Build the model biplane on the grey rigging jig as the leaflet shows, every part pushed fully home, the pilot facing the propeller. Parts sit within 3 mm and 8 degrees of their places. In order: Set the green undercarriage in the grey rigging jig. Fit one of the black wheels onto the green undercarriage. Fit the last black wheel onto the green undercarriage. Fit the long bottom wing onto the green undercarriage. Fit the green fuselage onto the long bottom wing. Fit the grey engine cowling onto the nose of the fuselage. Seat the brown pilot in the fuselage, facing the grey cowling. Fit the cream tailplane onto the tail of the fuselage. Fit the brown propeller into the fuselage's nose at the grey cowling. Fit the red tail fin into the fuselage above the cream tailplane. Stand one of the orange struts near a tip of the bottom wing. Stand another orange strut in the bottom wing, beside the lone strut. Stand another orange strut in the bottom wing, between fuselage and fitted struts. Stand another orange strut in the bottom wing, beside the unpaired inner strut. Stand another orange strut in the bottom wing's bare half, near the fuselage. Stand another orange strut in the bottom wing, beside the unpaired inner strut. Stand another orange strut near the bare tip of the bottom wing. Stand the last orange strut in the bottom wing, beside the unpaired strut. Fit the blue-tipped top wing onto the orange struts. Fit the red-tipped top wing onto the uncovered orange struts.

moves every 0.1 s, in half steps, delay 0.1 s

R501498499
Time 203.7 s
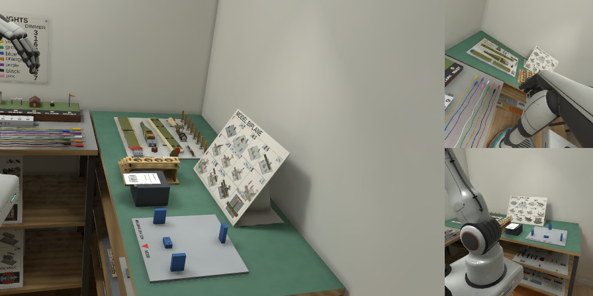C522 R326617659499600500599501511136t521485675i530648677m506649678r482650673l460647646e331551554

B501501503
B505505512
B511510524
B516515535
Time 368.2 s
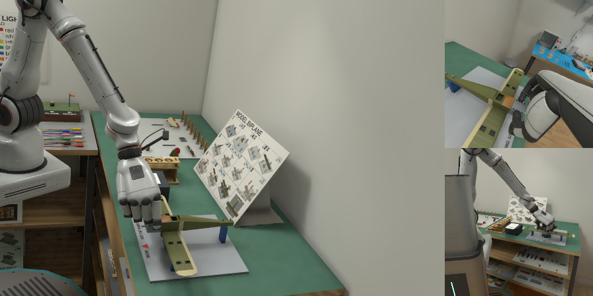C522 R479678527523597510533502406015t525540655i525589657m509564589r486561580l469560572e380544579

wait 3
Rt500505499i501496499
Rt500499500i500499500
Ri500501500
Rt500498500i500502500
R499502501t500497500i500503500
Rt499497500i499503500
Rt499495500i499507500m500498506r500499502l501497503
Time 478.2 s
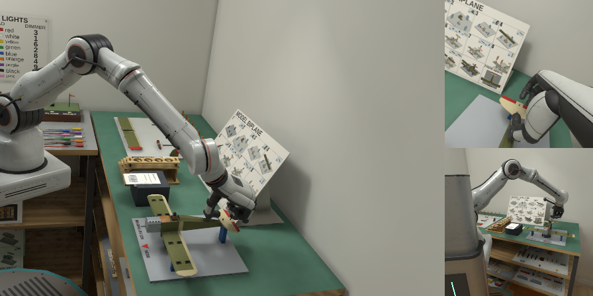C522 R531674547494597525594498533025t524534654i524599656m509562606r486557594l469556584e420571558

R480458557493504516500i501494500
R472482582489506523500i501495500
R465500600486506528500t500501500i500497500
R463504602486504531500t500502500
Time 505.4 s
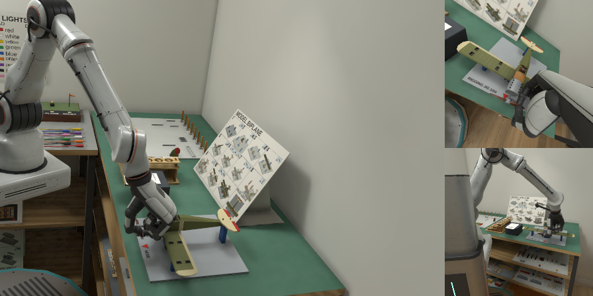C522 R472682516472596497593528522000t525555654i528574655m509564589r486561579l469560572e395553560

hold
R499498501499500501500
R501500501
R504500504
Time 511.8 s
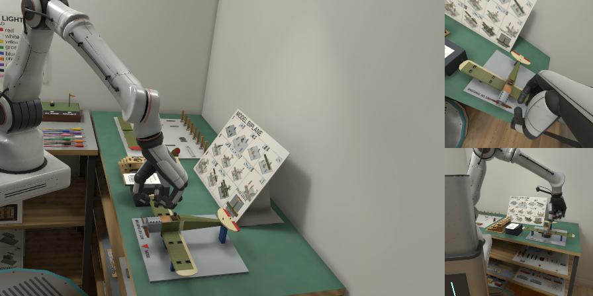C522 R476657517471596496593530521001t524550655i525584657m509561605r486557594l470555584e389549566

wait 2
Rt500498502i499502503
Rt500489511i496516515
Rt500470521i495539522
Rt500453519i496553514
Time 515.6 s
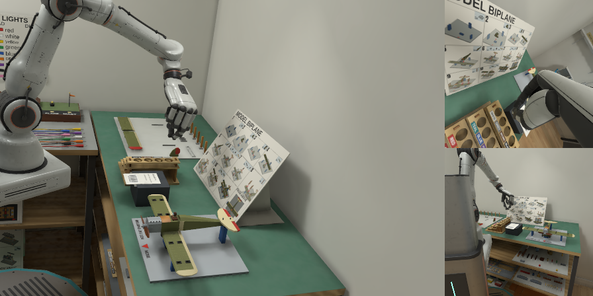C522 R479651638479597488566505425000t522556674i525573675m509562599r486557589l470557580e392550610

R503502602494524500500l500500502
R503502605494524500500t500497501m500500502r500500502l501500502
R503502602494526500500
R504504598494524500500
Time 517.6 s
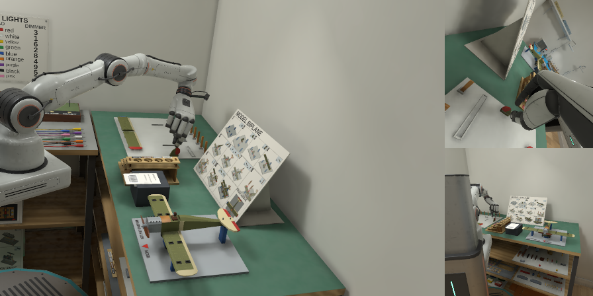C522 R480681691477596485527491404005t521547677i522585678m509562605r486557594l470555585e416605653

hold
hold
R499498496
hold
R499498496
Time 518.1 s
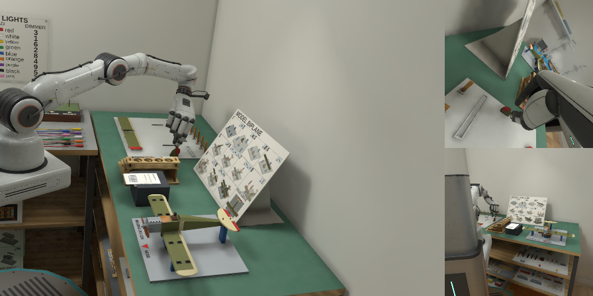C522 R481681691477596485527491404005t521547677i522585678m509562605r486557594l470555585e416604652

hold
hold
R497512497501502501500
R496526496500502503500
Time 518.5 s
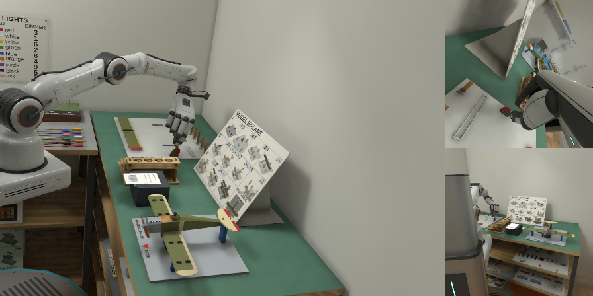C522 R481681691477596485527492404005t521547677i522585678m509562605r486557594l470555585e416605652

R499536496
R499534499
R499528499
R500518497
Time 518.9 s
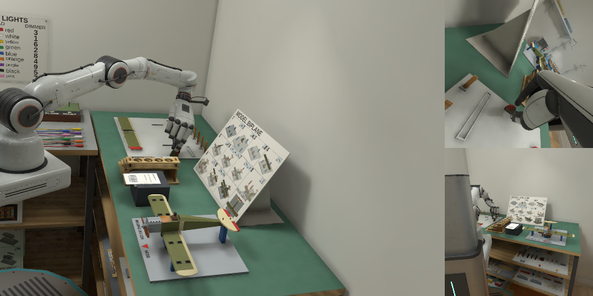C522 R480689691475596485526492404005t521547677i522585678m509562605r486557594l470555585e417608653

R500508497
hold
R499498499
hold
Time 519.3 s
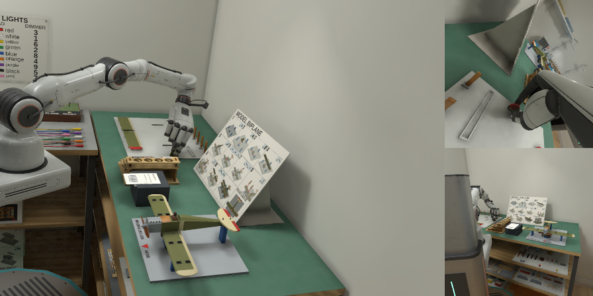C522 R480690691476596485526492404005t521547677i522585678m509562605r486557594l470555585e417609653

hold
Rt500503500i500497500
Rt500505500i500495500
Rt500505500i500495500
Rt500505500i501495500
Rt500505500i501495500
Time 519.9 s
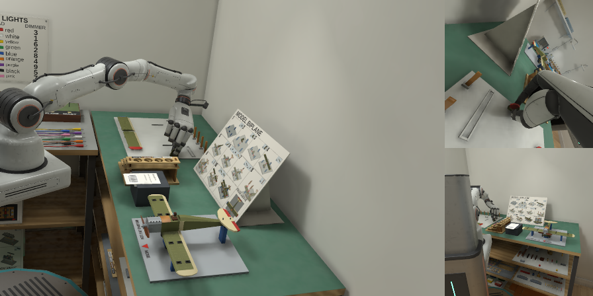C522 R480690691476596485526492404000t522552677i523580679m509562605r486557594l470555585e417609653

Rt500505500i501494500
Rt500501500i500496500
Rt500506498i501492497m500500499r500500499l500501498
Rt501514495i502486494m500500496r500500496l501500496
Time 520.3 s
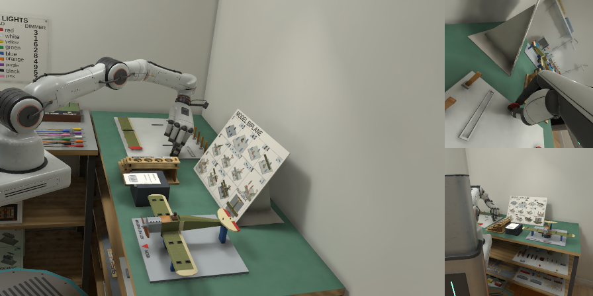C522 R480690691476596485526492404000t521554677i523576679m509562605r486557594l470555585e417609653

Rt502520492i503482492m500500495r500500496l501501496
Rm500500495r500500496l501501496
R500496497t502518494i504481493m500500496r500500496l501501496
R500484497m500500496r500500496
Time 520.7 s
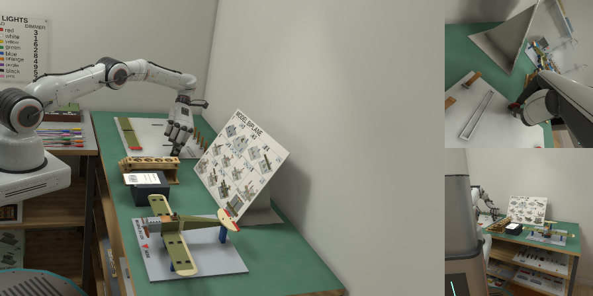C522 R480690691476596485526492404000t521556676i523575678m509562599r486557589l470556580e417609653

R499466499i503481493m500500496r500501496l500501497
R497442497m500500496r499501496l500501497
R499422496m500500496r499501496l500501497
R500408489m500500496r499501497l500501497
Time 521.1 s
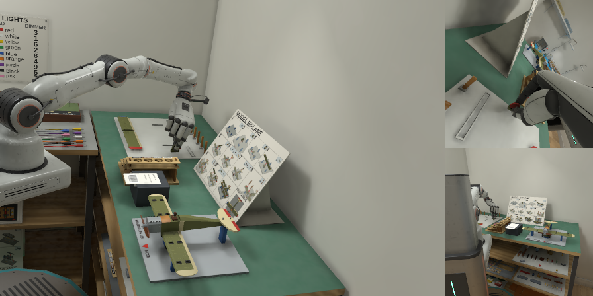C522 R480681691476596485526492404000t521556676i524576679m509562594r486558583l470558575e416604652

R506404477
R516420448m500502498r500502498l500501498
R526450418
R531476401
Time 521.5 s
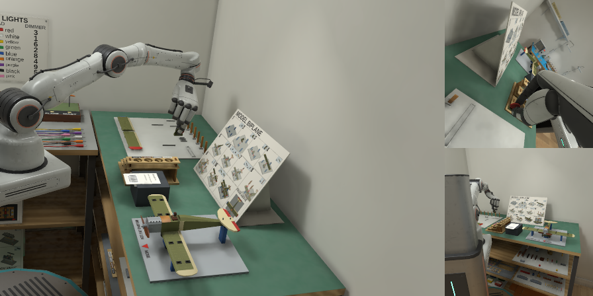C522 R483663683476596486527492404000t521556676i523575678m509563590r486559580l469559572e416590645

R534490398m500500499r499502499
R534498395
R534498398499500499500
R535498397
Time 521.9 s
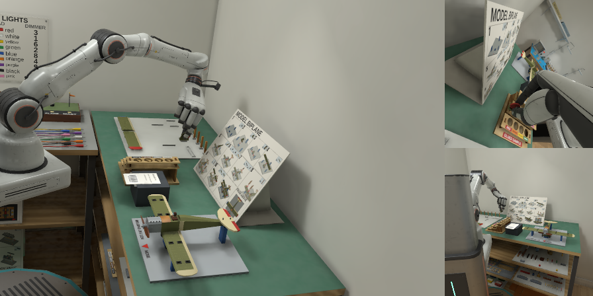C522 R491662662476596486526493404000t521556676i523575678m509564589r485561579l469559572e417578633

R535496397
R535498397
R534498398
R535498397499498499500
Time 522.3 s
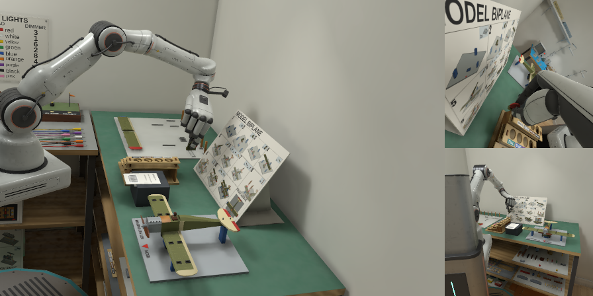C522 R499662640476596486526493404000t521556676i523575678m509564589r485561579l469559572e418572623

R535496397
R534498398
R533498400
R533498400
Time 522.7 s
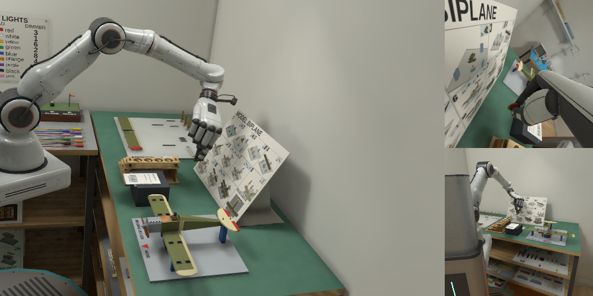C522 R507662617476596486527493404000t521556676i523575678m509564589r485561579l469559572e420569613

R535496397
R534498398
R534498401
R533498400497498497500
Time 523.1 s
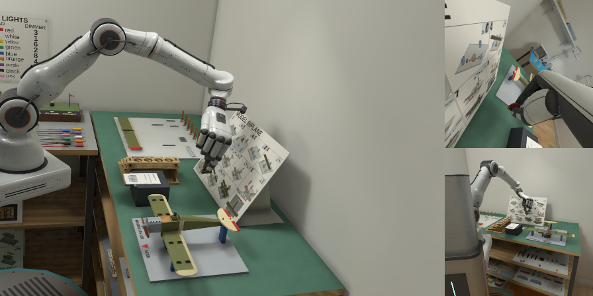C522 R515661595476596486527493404000t521556676i523575678m509564589r485561579l469559572e423569604

R533498400
R534498398
R535498400
R535496397
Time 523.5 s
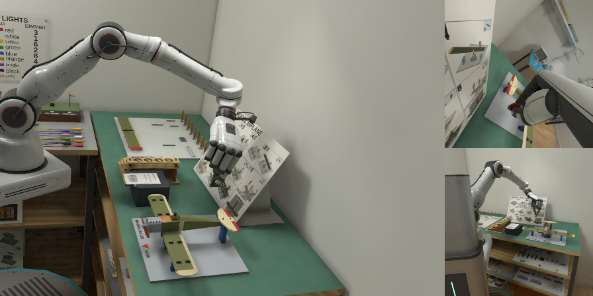C522 R523662573476596486528493404000t521556676i523575678m509564589r485561579l469559572e427571596

R534498398
R531504407t503518493
R527514419
R517524449
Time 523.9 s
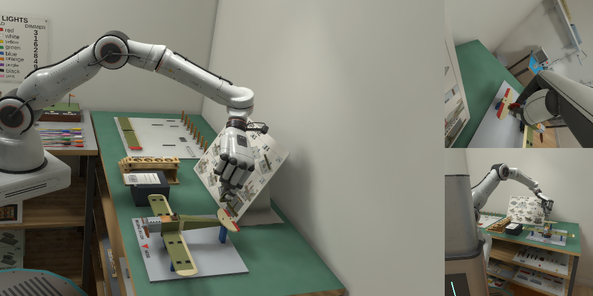C522 R530663552476596486528493404000t521556676i523575678m509564589r485561579l469559572e432576588

R507530479
R501520496
hold
hold
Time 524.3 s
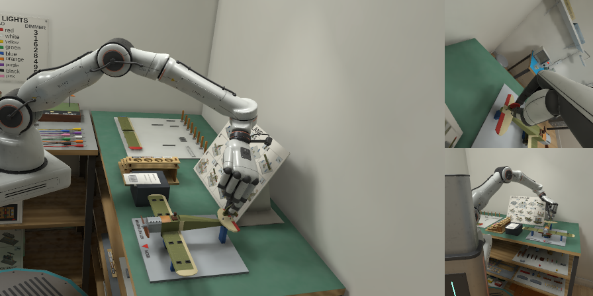C522 R532668547477596485528492404000t522556676i524575678m509564589r485561579l469559572e433578587

hold
hold
R497498500
R496498501
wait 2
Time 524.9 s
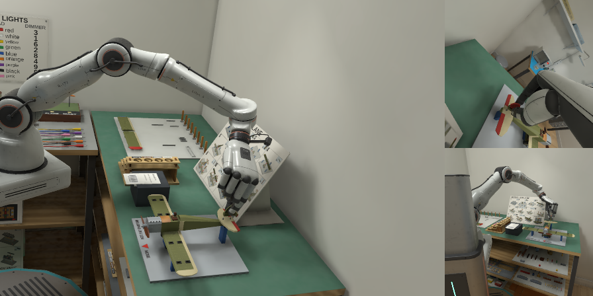C522 R532668547477596485528492404000t522556676i524575678m509564589r485561579l469559572e433578587

hold
R494504503
R492510503
hold
R497500500
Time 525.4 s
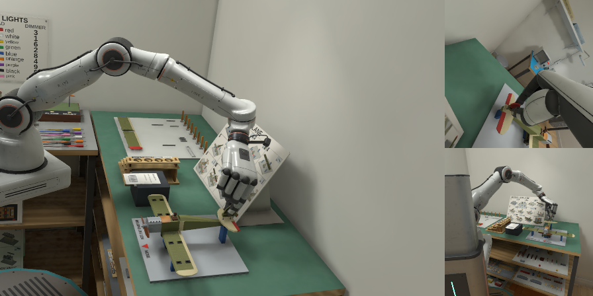C522 R531669548477596485528492404000t522556676i524575678m509564589r485561579l469559572e433578587

hold
R497502500
R497502500
R497502500
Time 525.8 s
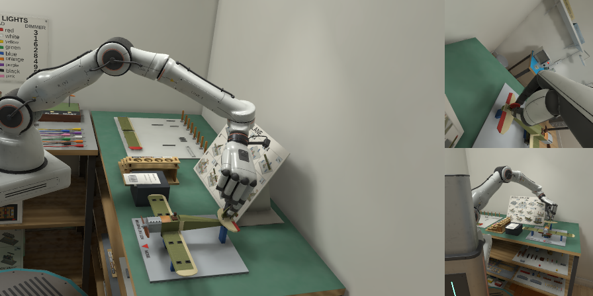C522 R531670548477596485528492404000t522556676i524575678m509564589r485561579l469559572e433578587

hold
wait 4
R499504501
R499508501
R497508500
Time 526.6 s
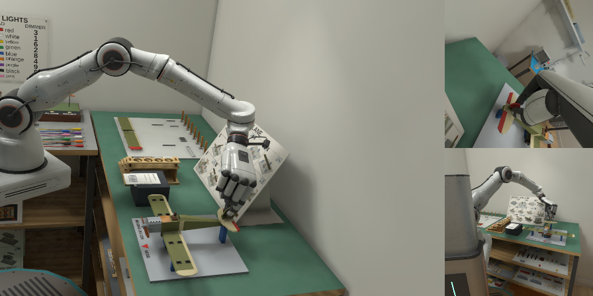C522 R531670548477596485528491404000t521556676i523575678m509564589r485561579l469559572e433578587

Rt504518494
hold
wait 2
R497502500
R497496500
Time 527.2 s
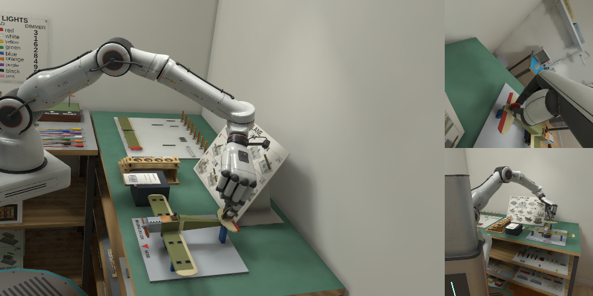C522 R531670547477596485528492404000t521556676i523575678m509564589r485561579l469559572e433578587

hold
hold
R497496500500500497500
R497494500500502497500
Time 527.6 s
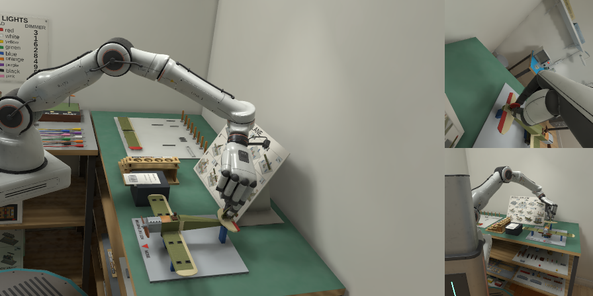C522 R531670547478596485528491404000t522556676i523575678m509564589r485561579l469559572e433578587

R496492499500504497500
hold
R497496497500502497500
hold
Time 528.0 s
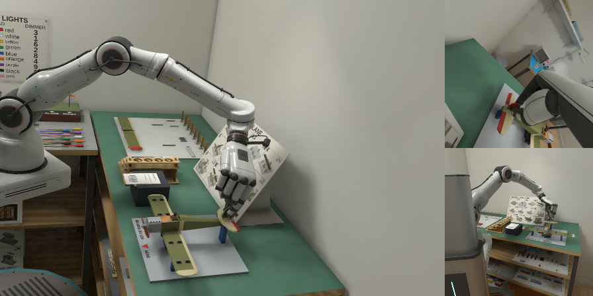C522 R531669547479597485526491404000t522556676i523575678m509564589r485561579l469559572e433577587

R497500500
R497502500
R497504500
R497502500
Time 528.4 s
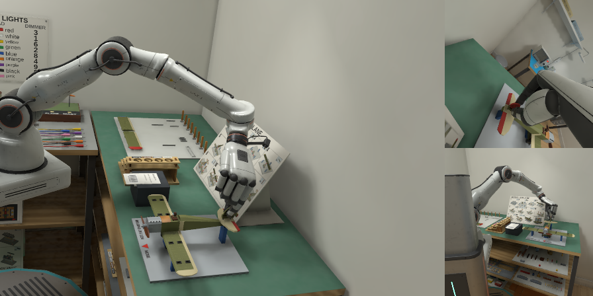C522 R531670547479597485525491404000t522556676i523575678m509564589r485561579l469559572e433577587

hold
hold
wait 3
R499500501
hold
